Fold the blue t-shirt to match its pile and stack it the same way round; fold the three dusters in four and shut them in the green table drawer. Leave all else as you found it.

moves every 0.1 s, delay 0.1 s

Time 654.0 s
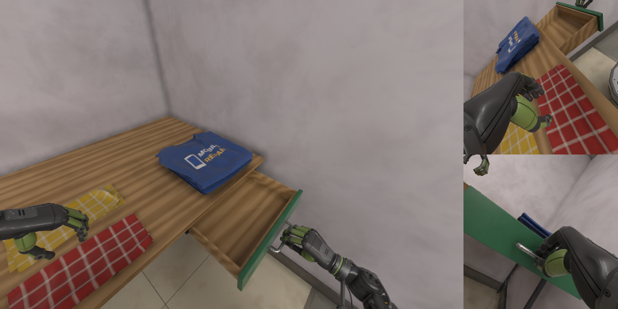C537 R547648326435553555459415534003t515539624i521557626m504558625r487558622l472552609e596626223 L406604302500600500433500426044t515482624i521424625m504423625r488423621l472421609e371554212 E500536

R508498492
R508498492
R508498492
R508498492
R508498492
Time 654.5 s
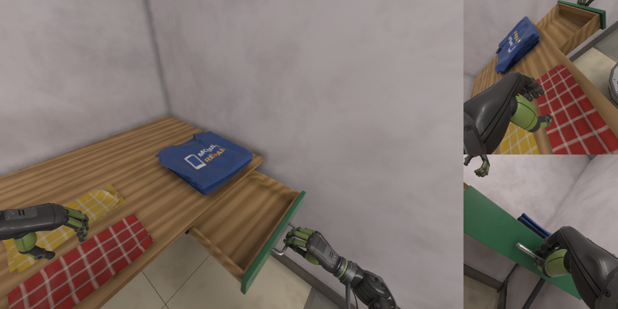C537 R550648324435553555459415534003t515539624i521557626m504558625r487558622l472552609e597625221 L406604302500600500433500426044t515482624i521424625m504423625r488423621l472421609e371554212 E500536

R508498492
R508498492
R508498492
R508498492
R508498492
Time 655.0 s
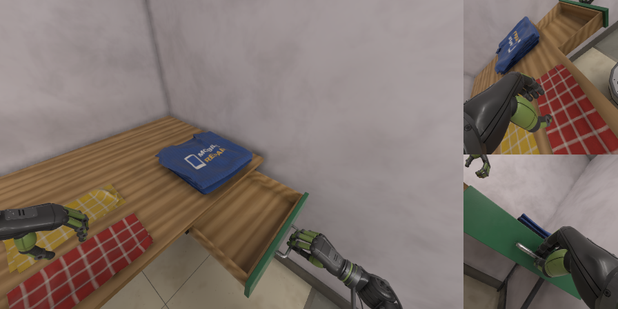C537 R552648322435553555459415534003t515539624i521557626m504558625r487558622l472552609e598624219 L406604302500600500433500426044t515482624i521424625m504423625r488423621l472421609e371554212 E500536

R508498492
R508498493
R508498493
R509498492
R509498492
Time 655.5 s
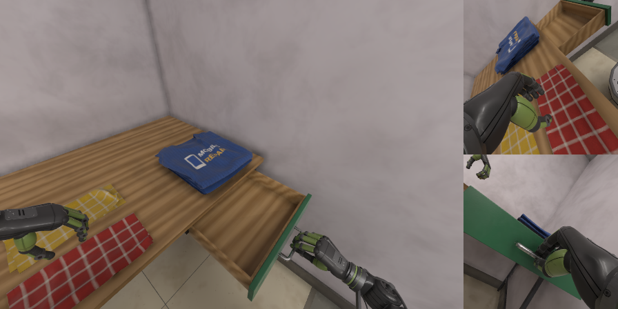C537 R554648320435553555459415534003t515539624i521557626m504558625r487558622l472552609e599623218 L406604302500600500433500426044t515482624i521424625m504423625r488423621l472421609e371554212 E500536

R509498492
R508498493
R507498494
hold
hold
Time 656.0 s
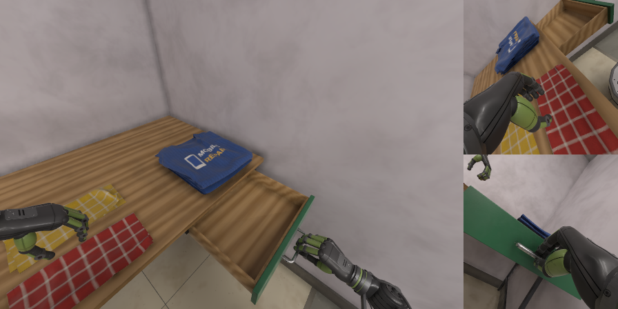C537 R556648318435553555459415534003t515539624i521557626m504558625r487558622l472552609e600623216 L406604302500600500433500426044t515482624i521424625m504423625r488423621l472421609e371554212 E500536

hold
L502505499t500501500i500499500m500499500r500499500l500499500
L503513499
L504520500
L505524500
L504524500
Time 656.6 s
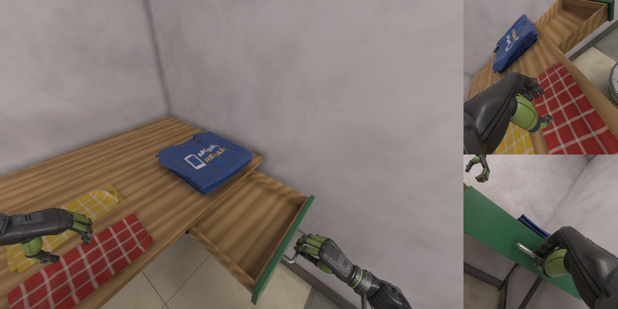C536 R556648318435553555459415534003t515539624i521557626m504558625r487558622l472552609e600623216 L407609302500600500433500426045t515483624i521423625m504423625r488423621l472421609e371554213 E500536

L503521500
L502517500
L502513499
L501511499
L501509499
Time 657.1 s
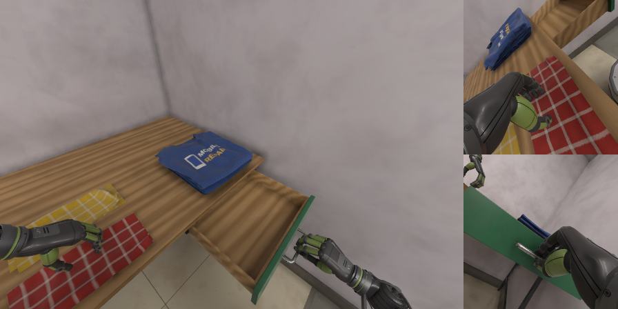C537 R556648318435553555459415534003t515539624i521557626m504558625r487558622l472552609e600623216 L408620302500600500433500425045t515483624i521423625m504422625r488423621l472421609e370553216 E500536

L501505500
L501502500
L501500499
hold
hold
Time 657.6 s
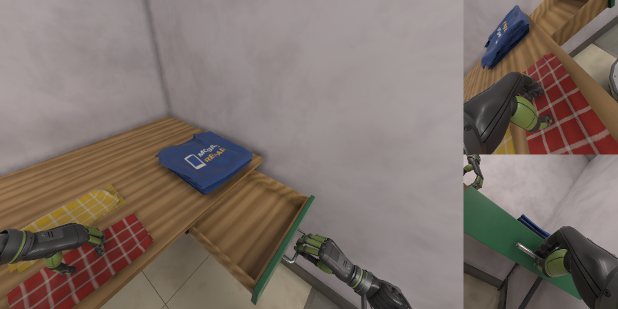C537 R556648318435553555459415534003t515539624i521557626m504558625r487558622l472552609e600623216 L408624302500600500433500425045t515483624i521423625m504422625r488423621l472421609e370553217 E500536

hold
hold
L501498500
hold
L501498500
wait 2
L501500499
L501503499
L501505499
L501503499
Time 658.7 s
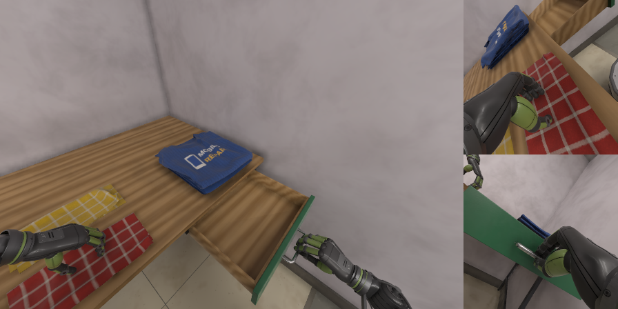C537 R556648318435553555459415534003t515539624i521557626m504558625r487558622l472552609e600623216 L408625302500600500433500425045t515483624i521423625m504422625r488423621l472421609e370553217 E500536

L501502500
L501502500
hold
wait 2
Li500498501
Lm501499501
